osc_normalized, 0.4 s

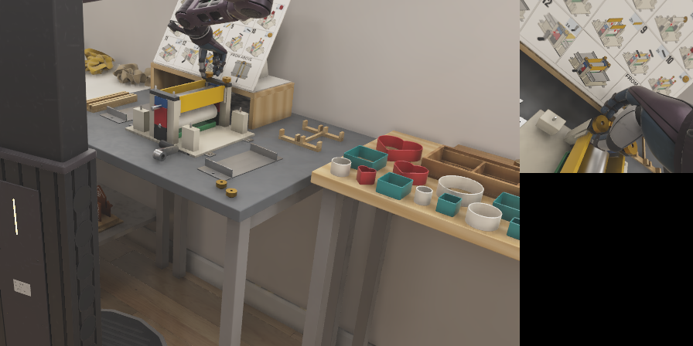R 512 -119 972, 0 0 -100, 94 -33 0, 36, tips 13 15 104, 20 63 105, 6 63 105, -9 34 52, -18 33 47. Base. Camera -1020 -838 1415, 86 30 -40, 36 -93 8

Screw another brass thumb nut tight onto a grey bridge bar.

[0.001, -0.002, 0.028, 0.000, 0.000, 0.000, 0.10, 0.000, 0.000, 0.000, 0.000, 0.000, 0.000, 0.000, 0.000, 0.000, 0.003, -0.004, 0.020, -0.003, 0.000, 0.006, 0.000, 0.000, 0.000]
